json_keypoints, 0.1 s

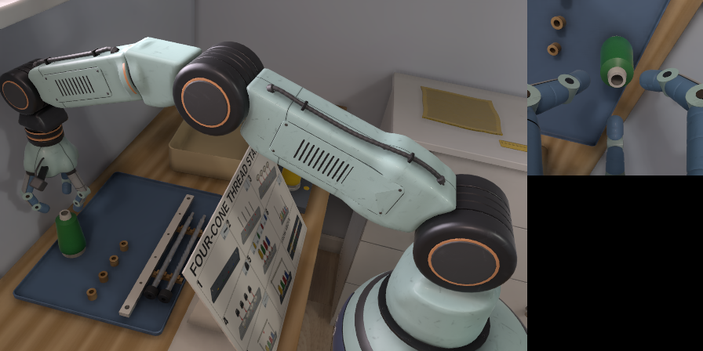R 676 -75 150, 0 0 -100, 99 -12 0, 53, tips 0 -34 147, 30 17 147, -30 17 146. Base. Camera 185 462 751, 13 -78 -61, -96 -24 10
{"arm": {"points": [675.8, -74.0, 270.3, 639.5, -70.1, 150.3, 711.8, -78.9, 150.2], "thumb": [0.0, -34.4, 146.6], "index": [29.7, 16.9, 146.6], "middle": [-30.0, 17.3, 146.4]}, "base": [0.0, 0.0, 0.000]}

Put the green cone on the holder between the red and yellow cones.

{"arm": {"points": [676.7, -71.9, 267.3, 640.2, -68.3, 147.3, 712.7, -76.6, 147.2], "thumb": [0.0, -34.3, 146.6], "index": [29.8, 17.1, 146.5], "middle": [-30.1, 17.8, 146.4]}, "base": [0.0, 0.1, 0.000]}
